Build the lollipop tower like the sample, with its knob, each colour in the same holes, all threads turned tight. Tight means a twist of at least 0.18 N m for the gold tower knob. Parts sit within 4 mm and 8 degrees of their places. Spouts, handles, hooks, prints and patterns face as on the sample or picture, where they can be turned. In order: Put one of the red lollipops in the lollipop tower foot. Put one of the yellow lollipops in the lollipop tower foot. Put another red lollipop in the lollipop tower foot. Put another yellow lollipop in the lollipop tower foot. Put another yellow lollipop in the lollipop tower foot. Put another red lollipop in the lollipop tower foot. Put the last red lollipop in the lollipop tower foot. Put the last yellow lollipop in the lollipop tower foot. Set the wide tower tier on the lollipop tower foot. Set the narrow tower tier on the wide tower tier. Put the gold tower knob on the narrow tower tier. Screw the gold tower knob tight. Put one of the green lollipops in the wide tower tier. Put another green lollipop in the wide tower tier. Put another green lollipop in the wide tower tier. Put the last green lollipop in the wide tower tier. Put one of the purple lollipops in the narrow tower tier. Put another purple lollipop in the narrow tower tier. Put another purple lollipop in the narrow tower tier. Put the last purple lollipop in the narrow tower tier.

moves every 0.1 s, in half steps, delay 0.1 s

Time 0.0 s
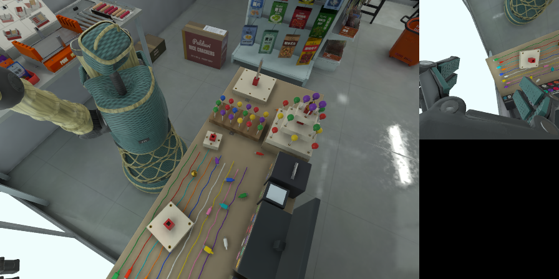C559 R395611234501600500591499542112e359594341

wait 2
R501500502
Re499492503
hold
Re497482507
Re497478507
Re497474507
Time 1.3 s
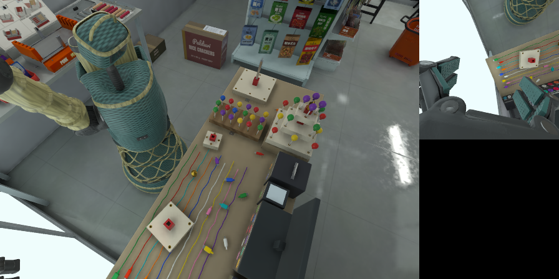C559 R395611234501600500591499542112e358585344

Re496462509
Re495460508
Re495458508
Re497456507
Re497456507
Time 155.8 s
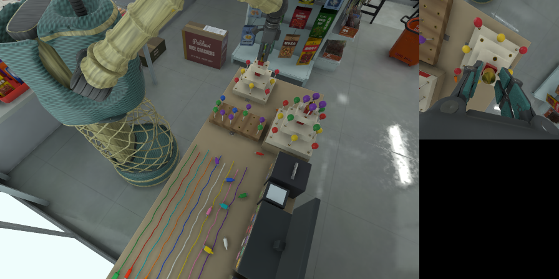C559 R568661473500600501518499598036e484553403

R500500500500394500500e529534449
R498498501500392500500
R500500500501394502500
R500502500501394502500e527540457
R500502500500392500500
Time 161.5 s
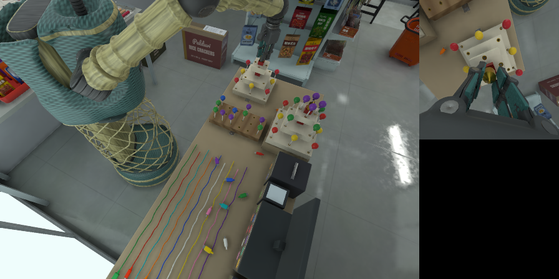C559 R568662473500600501464499593024e489559393

R497496499498536501500
R497496499500534500500
R497496499500540500500
R496496500498566501500e481480531
R496496500498592501500
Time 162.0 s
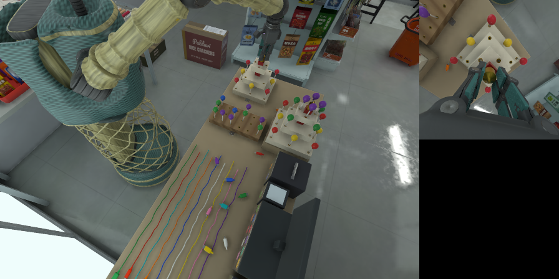C559 R568662472500600501499499600024e487555398

R496496500498604501500
R496496500498606501500e467474561
R496496500498608501500
R496496500498602501500e468482562
R496494500497578499500
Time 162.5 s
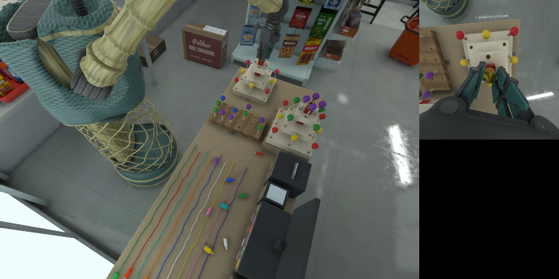C559 R568662472500600502581499559024e479549413

R497494502497550499500
R496494500498538501500
R496494500500536500500e490496518
R496494500500536500500
R497494502500532500512
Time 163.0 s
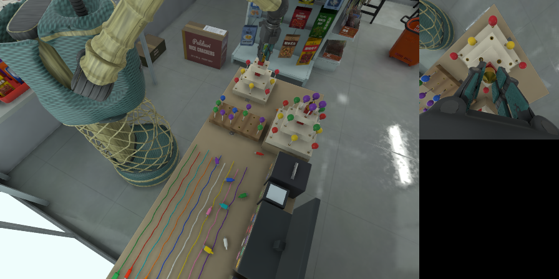C559 R568662472500600501599500510024e475547422

R497494502500520500500
hold
hold
R500502500498492501500
R498502501500454500500
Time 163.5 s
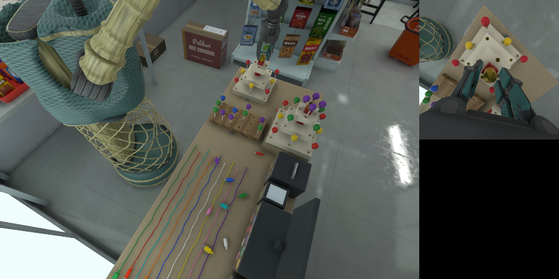C559 R568661472500600501600500494036e473547425

R498500501500414500500e526508444
R501500497500396500500
R503500498500392500500
R500500500500392500500e534520434
R498500501501392502500
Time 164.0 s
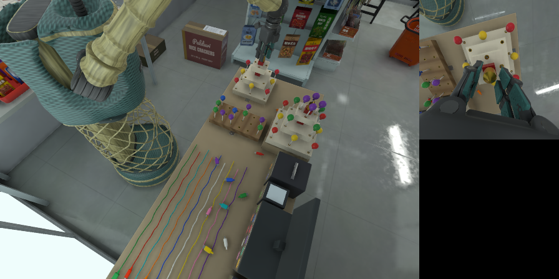C559 R568661472500600500577500563036e479549413

R500500500503392501500
R500502500502394499500e530530443
R498500501500394500500
R500500500500392500500
R500500500500392500500e528538451
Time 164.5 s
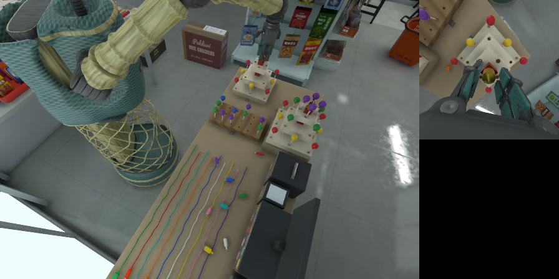C559 R568661473500600501487499599036e488557396

R500500500500392500500
R500500500501392502500
R498500501501394502500e524538463
R498502501500394500500
R500500500500392500500e522540467
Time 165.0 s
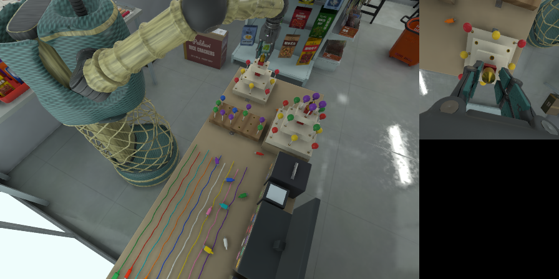C559 R568661472499600501409499541036e494567385

R500500500500392500500
R500500500500400500500
R501500502500438500500e511524484
R499500503500478500500
hold
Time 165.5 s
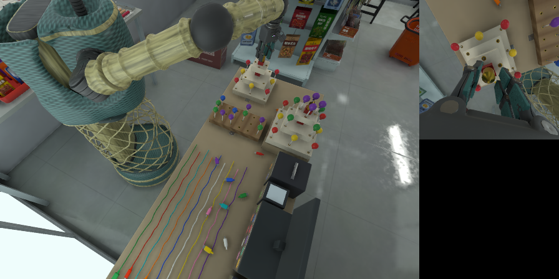C559 R568661472500600500410500456036e499576378

R498500501500500500485
hold
hold
hold
hold
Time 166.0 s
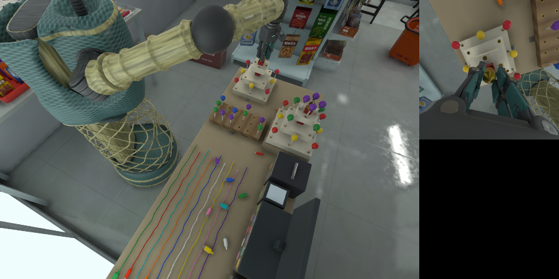C559 R568661473500600500411500454024e499576378

R497498499501500502496
hold
hold
R497498499500542500500
R497498499500584500500
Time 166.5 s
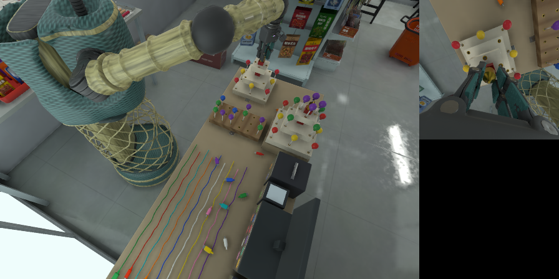C559 R568661473500600501410500457024e499576377

R497498499498600501500e483466525
R497498499498600501500
R497498499498600501500
R497498499498602501500e481466533
R497498499498602501500
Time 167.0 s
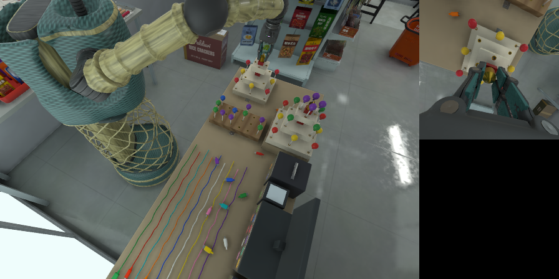C559 R568662473500600501411499546024e495567384

R497498499498600501500
R497498499498600501500e476466541
R497498499498600501500
R497498499498602501500
R497496499498598501500e473470548
